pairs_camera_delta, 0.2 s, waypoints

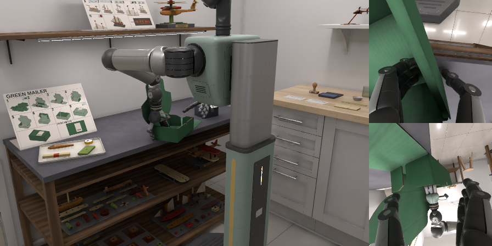R 53 -63 1884, -63 65 -42, 65 14 -74, 126, tips 0 -75 145, 23 74 147, 0 74 147, -23 73 149. L -142 69 1751, 3 94 33, -73 25 -64, 47, tips 0 32 145, 23 -31 147, 0 -32 147, -23 -33 147. Base. Camera 1423, -1 -95 -31

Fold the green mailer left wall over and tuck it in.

R: position x=+0 y=+0 z=+1 thumb thumb_x=+0 thumb_y=-1 thumb_z=+0 index index_x=+0 index_y=+0 index_z=+0 middle middle_x=+0 middle_y=+0 middle_z=+0 ring ring_x=+0 ring_y=+6 ring_z=-4 | L: position x=+2 y=-5 z=-4 rotation rx=+0.6 ry=-3.9 rz=-1.6 grip=+6 thumb thumb_x=+0 thumb_y=+0 thumb_z=+0 index index_x=+0 index_y=-4 index_z=+1 middle middle_x=+0 middle_y=-5 middle_z=+1 ring ring_x=+0 ring_y=-3 ring_z=+1 | base forward=+0 left=+0 turn_left=+0.0
